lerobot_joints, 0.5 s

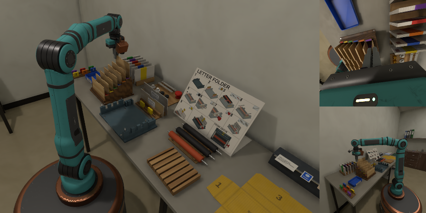R joints -33 1 94 0 85 127, 570 327 207, 0 0 -100, 100 -8 0, 3. Camera -162 -809 802, 58 56 -59, 72 -69 6
{"j1.pos": -32.7, "j2.pos": 0.8, "j3.pos": 94.0, "j4.pos": 0.0, "j5.pos": 85.3, "j6.pos": 127.3, "grip.pos": 3}

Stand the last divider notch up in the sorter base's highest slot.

{"j1.pos": -32.7, "j2.pos": 0.8, "j3.pos": 96.1, "j4.pos": 0.0, "j5.pos": 83.2, "j6.pos": 127.3, "grip.pos": 0}
